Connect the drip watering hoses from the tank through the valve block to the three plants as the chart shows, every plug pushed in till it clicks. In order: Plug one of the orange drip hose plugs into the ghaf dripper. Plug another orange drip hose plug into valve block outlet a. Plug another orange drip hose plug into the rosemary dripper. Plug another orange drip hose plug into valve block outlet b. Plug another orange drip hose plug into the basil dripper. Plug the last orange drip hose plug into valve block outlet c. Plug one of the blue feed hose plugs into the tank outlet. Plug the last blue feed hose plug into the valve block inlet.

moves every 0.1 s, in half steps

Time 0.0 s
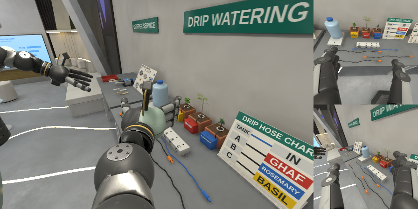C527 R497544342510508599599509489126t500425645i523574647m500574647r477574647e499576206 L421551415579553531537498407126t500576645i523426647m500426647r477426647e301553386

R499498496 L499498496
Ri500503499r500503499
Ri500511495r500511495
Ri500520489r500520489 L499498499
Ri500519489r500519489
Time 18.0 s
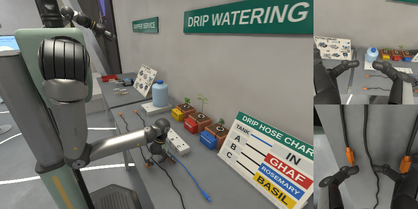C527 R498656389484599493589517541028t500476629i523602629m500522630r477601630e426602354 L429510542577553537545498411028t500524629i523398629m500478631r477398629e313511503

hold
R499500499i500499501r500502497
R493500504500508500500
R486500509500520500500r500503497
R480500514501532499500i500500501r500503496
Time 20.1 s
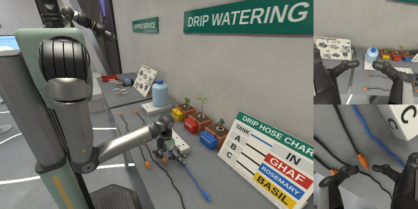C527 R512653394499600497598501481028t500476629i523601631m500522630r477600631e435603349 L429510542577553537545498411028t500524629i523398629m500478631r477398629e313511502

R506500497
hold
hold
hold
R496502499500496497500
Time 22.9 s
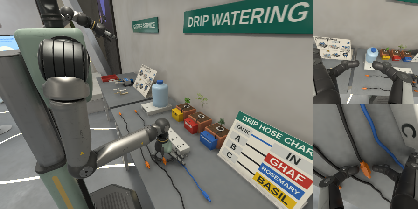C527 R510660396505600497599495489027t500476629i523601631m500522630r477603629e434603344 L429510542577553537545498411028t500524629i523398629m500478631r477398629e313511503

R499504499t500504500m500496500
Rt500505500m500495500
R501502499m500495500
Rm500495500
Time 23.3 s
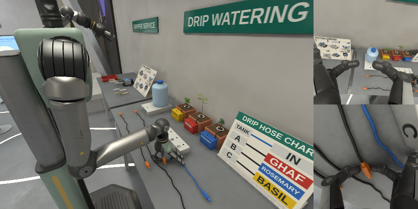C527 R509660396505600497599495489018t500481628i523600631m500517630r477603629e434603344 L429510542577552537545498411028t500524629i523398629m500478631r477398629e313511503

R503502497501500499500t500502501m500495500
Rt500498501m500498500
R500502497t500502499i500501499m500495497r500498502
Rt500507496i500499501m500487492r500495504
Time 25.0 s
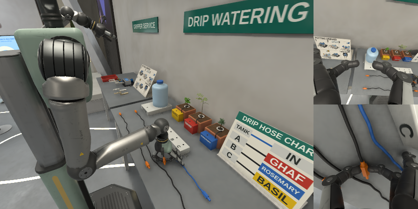C527 R510659396507600497599493489010t500483629i523589639m500511629r477596635e434603343 L429510542577553537545498411028t500524629i523398629m500478631r477398629e313511503

R503498486
R515490467
R530478446i500493504m500480488r500493504
R543466430i500493503r500493504
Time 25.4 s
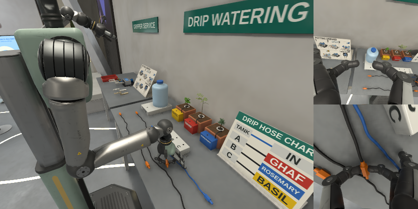C527 R515656388506600497599494489010t500483629i523582643m500511629r477588640e433603344 L429510542577553537545498411028t500524629i523398629m500478631r477398629e313511503

R553456423500506497500r500493504
R561450420498514487500r500493504
R568446430500522477500r500493504
R575442439502530469500
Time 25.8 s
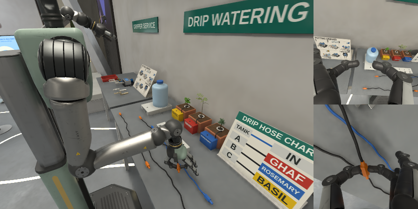C527 R528645372517598496596483477010t500483629i523577645m500511629r477581644e434603345 L429510542577553537545498411028t500524629i523398629m500478631r477398629e313511503

R573442462507536462500
R565450488511540457500
R555460512515540459500
R550464532521540459500
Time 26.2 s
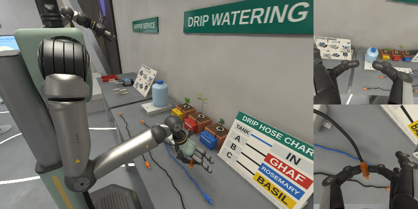C527 R543635372544590495576460448010t500483629i523577645m500511629r477579645e440600330 L429510542577552537545498411028t500524629i523398629m500478631r477398629e313511502

R543472550526536461500
R536476563531532463500
R531482575535528461500
R527486582539524463500
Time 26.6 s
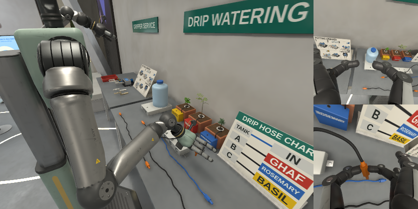C527 R551630386567574501548457424010t500483629i523577645m500511629r477579645e461590313 L429509542577552537545498411028t500524629i523398629m500478631r477398629e313511502

R524488590543520464500
R519490604546514464500
R516492610545506465500e491534569
R513494613543498467500e488530567
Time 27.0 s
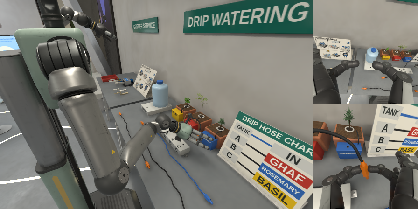C527 R557627409585551516532475409010t500483629i523577645m500511629r477579645e467594324 L429510542577553537545498411028t500524629i523398629m500478631r477398629e313511503

R512498612539494468500e490524565
R510502610536490471500e494520569
R509502612532488475500e500516572
R506504614529486478500e505512578
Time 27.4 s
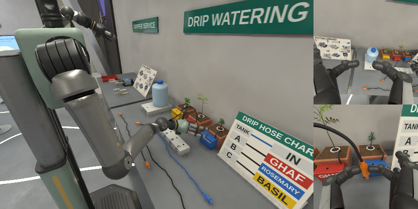C527 R560627434591526532535492407010t500483629i523577645m500511629r477579645e467598339 L429510542577553537545498411028t500524629i523398629m500478631r477398629e313511502

R505504613525484480500
R503506615521484481500
R502506605515488487500
R498506588510494493500
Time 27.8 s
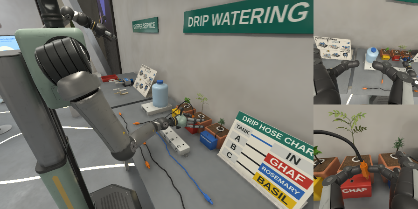C527 R561627458590510543543500410010t500483629i523577645m500511629r477579645e468599359 L429510542576553537545498411028t500524629i523398629m500478631r477398629e313511502

R498504565
R499502544501498499500e506490548
R499500524
R499498510
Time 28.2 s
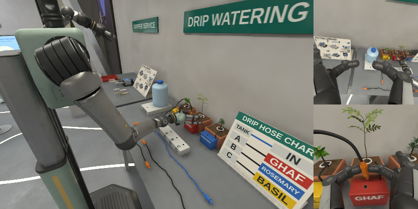C527 R561628467590508544544501410010t500483629i523577645m500511629r477579645e469597370 L429510542577553537545498411028t500524629i523398629m500478631r477398629e313511502

R499498499500500503500
hold
hold
hold
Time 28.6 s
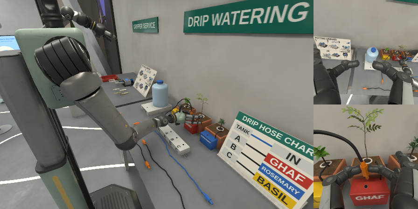C527 R561628467590509544544501410010t500483629i523577645m500511629r477579645e469597370 L429510542577553537545498411028t500524629i523398629m500478631r477398629e313511502

hold
hold
hold
R499498496
hold
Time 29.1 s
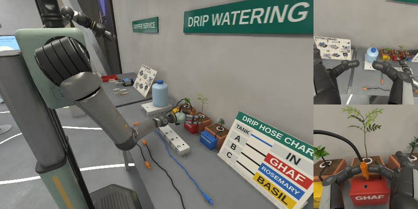C527 R561628467590509544544501410010t500483629i523577645m500511629r477579645e468597370 L429510542577553537545498411028t500524629i523398629m500478631r477398629e313511502

hold
R500498497
hold
R500500497503500500500
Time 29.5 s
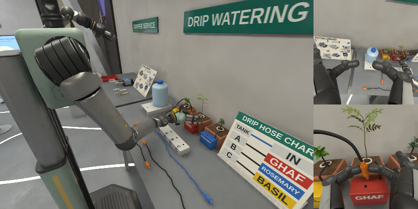C527 R561628467590509544544501410010t500483629i523577645m500511629r477579645e468597370 L429510542577553537545498411028t500524629i523398629m500478631r477398629e313511502

R496506496507500501500
R493512496510500501500
R490516496513500504500
R491518497514500505500
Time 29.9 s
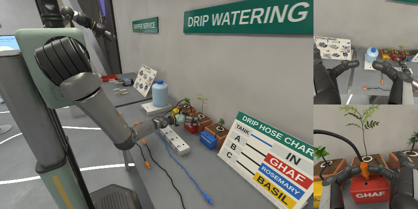C527 R560631467589508544544508410010t500483629i523577645m500511629r477579645e467598371 L429510542577553537545498411028t500524629i523398629m500478631r477398629e313511502

R493514499511500503500
R499510499507500501500
R501510499
R503510500
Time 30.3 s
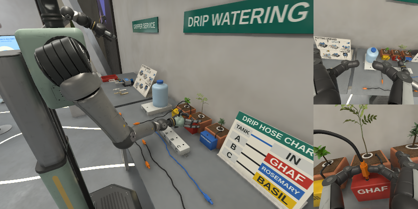C527 R560634467589507545543514411010t500483629i523577645m500511629r477579645e466597373 L429510542577553537545498411028t500524629i523398629m500478631r477398629e313511502

R503510503
R503508500
R500508497
R497508497
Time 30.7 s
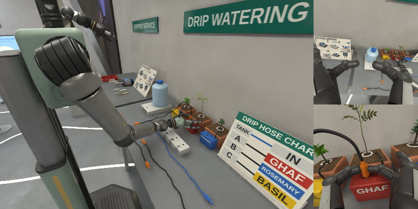C527 R560636467589506545543514411010t500483629i523577645m500511629r477580645e466597375 L429510542577553537545498411028t500524629i523398629m500478631r477398629e313511502

R496510496
R496510496
hold
hold
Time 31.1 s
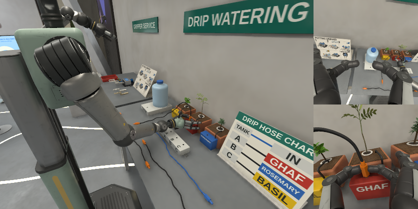C527 R560637467589506545543514411010t500483629i523577645m500511629r477580645e465597375 L429510542577553537545498411028t500524629i523398629m500478631r477398629e313511503

hold
R496504496499500504500
R493504496496500507500
R493510496
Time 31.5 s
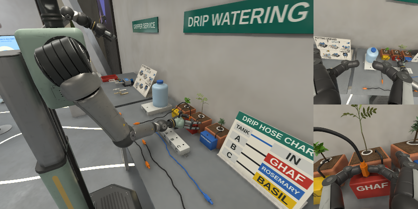C527 R559637467589509544543514411010t500483629i523577645m500511629r477579645e465597374 L429510542577553537545498411028t500524629i523398629m500478631r477398629e313511503

R496514496
R496518496
R496522496
R496520496
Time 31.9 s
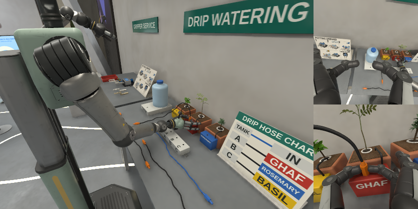C527 R559639467589509544543513411010t500483629i523577645m500511629r477579645e465597375 L429510542577552537545498411028t500524629i523398629m500478631r477398629e313511502

R497514497
R497510497
R497506497
R497504497
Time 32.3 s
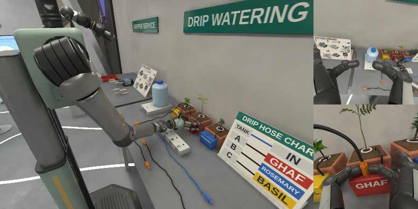C527 R559639467589509544543514411010t500483629i523577645m500511629r477579645e465597375 L429510542577552537545498411028t500524629i523398629m500478631r477398629e313511503

hold
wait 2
R497502497t500507496m500489494
R497500497t500500499m500499500
R496498499t500499500m500500501
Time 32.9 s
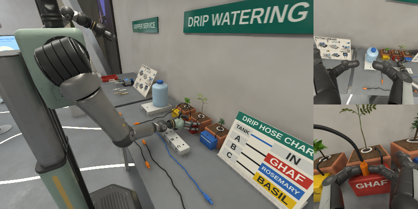C527 R559638467589510544543513411011t500482629i523577645m500512630r477579645e465597375 L429510542577553537545498411028t500524629i523398629m500478631r477398629e313511503

R497496500m500501500
R497494500t500499500
R497492500i500502499m500500499r500502499e506498497
R490490493t500495500i500505498m500504499r500504498e503502489
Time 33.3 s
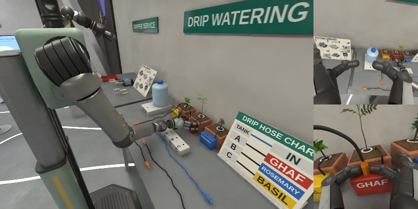C527 R559638467589510544543513411015t500481629i523578645m500514630r477579645e465597374 L429510542577553537545498411028t500524629i523398629m500478631r477398629e313511502

R480488489t500494500i500514493m500508499r500513492
R469484483t500496500i500516491m500509500r500514492
R464480479i500516490m500505501r500513491
R467478479i500511492m500501501r500511492
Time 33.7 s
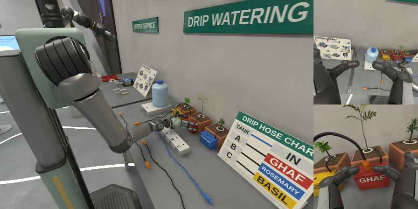C527 R553635464589510544543513411028t500477629i523595636m500522630r477595636e462600368 L429510542577553537545498411028t500524629i523398629m500478631r477398629e313511502

R470480482i500507494r500507494
R477484486i500503497r500508493
R486490492i500504496r500504496
R491494494i500502498r500503497
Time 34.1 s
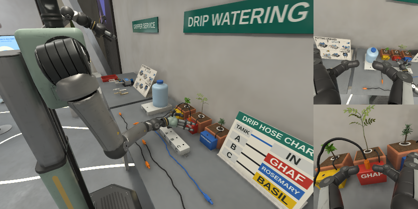C527 R548632462589510544543513411028t500476629i523598633m500522630r477600631e459601363 L429510542577553537545498411028t500524629i523398629m500478631r477398629e313511502

Rr500503497
Rr500503498
Ri500503498
Ri500503498r500503497
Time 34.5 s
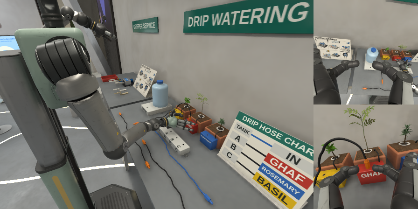C527 R547631462589510544543513411028t500476629i523597634m500522630r477601631e459601362 L429510542577553537545498411028t500524629i523398629m500478631r477398629e313511503

Ri500504497 Le490482479
Ri500504496r500501499 Le482462458
Ri500503497 Le481452448
Le484452448
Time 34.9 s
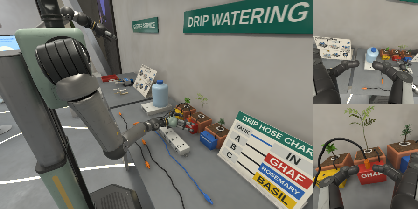C527 R547631462589510544543513411028t500476629i523601630m500522630r477603629e459601362 L429510542576553537545498411028t500524629i523398629m500478631r477398629e310504495

Le488452449
Le491452449
R496498490 L506504497494500500500e501462476
R484496471e497504469 L521514495484498499500e513486527
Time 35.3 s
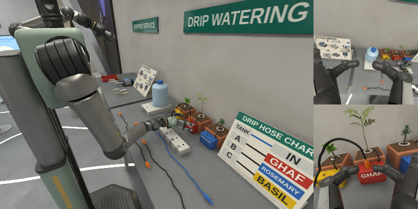C527 R547631461589510544543514411027t500476629i523602629m500522630r477603629e459601362 L430510542576554537545497411028t500524629i523398629m500478631r477398629e309494487

R472496445497502506500e489504442 L542526494472496500500e529494567
R465494424493506513500e480504422 L559540491459496502500
R462492404489508520500 L572554486449492504500
R463490392486510526500 L579568479444488506500
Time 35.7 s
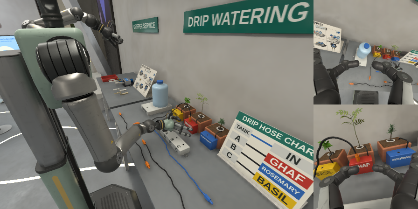C527 R540631446589520541539513409027t500476629i523602629m500522630r477603629e455602346 L442519541574563522548472417028t500524629i523398629m500478631r477398629e318491504

R467488385483512531500 L580576472442486508500
R471488383482512536500e480486420 L579578468444482509500
R476488382481512537500e489482428 L574580464445480511500
R478488382479512538500e492482439 L573584456446478512500
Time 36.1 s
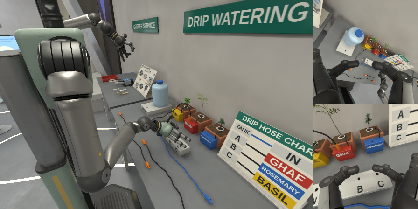C527 R533629420583548529528509404027t500476629i523602629m500522630r477603629e450599327 L460537534568573501560445443028t500524629i523398629m500478631r477398629e337494526

R481488381481512540500e496480446 L570584454449476512500
R484488381482512541500e505478449 L566580450453472511500
R487490387484510540500 L559574448458472509500
R490492401488506536500 L550564451465474508500
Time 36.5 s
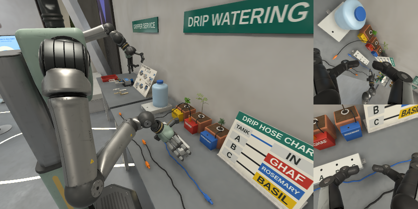C527 R529627396566573515519503402027t500476629i523602629m500522630r477603629e450594315 L474555523563576485573435479028t500524629i523398629m500478631r477398629e357514541

R492492408489506531500 L545556454469474506500
R489492411491506530500 L543556453466472506500
R489494417492504526500e404534585 L544564448462466505500
R489498431495502520500e437520570 L546568447459458505500
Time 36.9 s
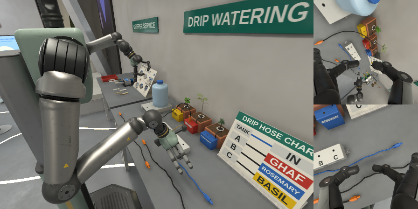C527 R526626377549587509516501401027t500476629i523602629m500522630r477603629e429597323 L485569513563574479577438513028t500524629i523398629m500478631r477398629e369529543

R494498449e461510546 L547568446459454505500e544576492
R497500466 L543564447459452505500
L535560447459450505500
L525554454460450503500
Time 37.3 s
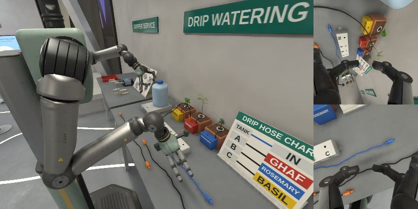C527 R525625370545589508516501401027t500476629i523602629m500522630r477603629e422599332 L494584502568570479567453558028t500524629i523398629m500478631r477398629e377545541

L521554459460448503500
L516552466462446505500
L511550472462446505500
L505548474462446505500
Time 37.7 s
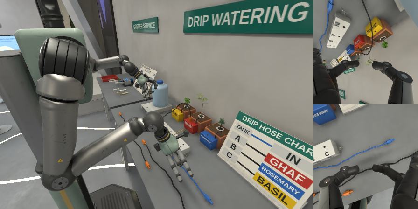C527 R525626370545589507516500401027t500476629i523602629m500522630r477603629e423599331 L498596495572568487538477590028t500524629i523398629m500478631r477398629e379557536

L501546479462446505500
L498544482463446506500
L494544483465446505500
L491544486465446505500
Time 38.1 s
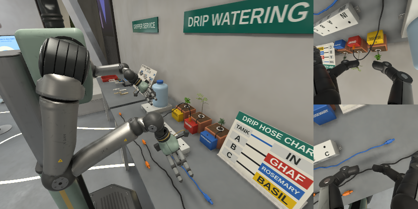C527 R525625370545589507516500401027t500476629i523602629m500522630r477603629e423599331 L498606492573569497498506600028t500524629i523398629m500478631r477398629e378567529

L487544490465444505500
L486540492466444506500
L482538493466444506500
L482536496468444505500
